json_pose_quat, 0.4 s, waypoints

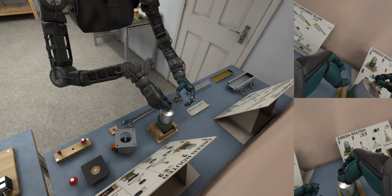R 598 2 202, 35 66 -66, 89 -46 0, 9, tips 16 30 124, 15 62 125, 7 45 63, -10 43 57. L 590 114 153, 45 -76 -47, -86 -51 -1, 30, tips 15 -24 125, 21 -69 125, 4 -69 125, -12 -70 122. Camera 890 -379 695, -54 46 -71, 58 81 9
{"right": {"position": [0.598, 0.002, 0.202], "rotation": [0.211, -0.780, -0.474, -0.351], "gripper": 0.009, "thumb": [0.016, 0.030, 0.124], "index": [0.015, 0.062, 0.125], "middle": [0.007, 0.045, 0.063], "ring": [-0.010, 0.043, 0.057]}, "left": {"position": [0.590, 0.114, 0.153], "rotation": [0.255, 0.742, -0.427, 0.449], "gripper": 0.030, "thumb": [0.015, -0.024, 0.125], "index": [0.021, -0.069, 0.125], "middle": [0.004, -0.069, 0.125], "ring": [-0.012, -0.070, 0.122]}}

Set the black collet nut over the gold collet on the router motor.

{"right": {"position": [0.598, 0.003, 0.191], "rotation": [0.201, -0.782, -0.478, -0.346], "gripper": 0.000, "thumb": [0.017, 0.037, 0.122], "index": [0.016, 0.055, 0.123]}, "left": {"position": [0.590, 0.115, 0.153], "index": [0.021, -0.069, 0.126], "middle": [0.004, -0.068, 0.125], "ring": [-0.012, -0.069, 0.122]}}
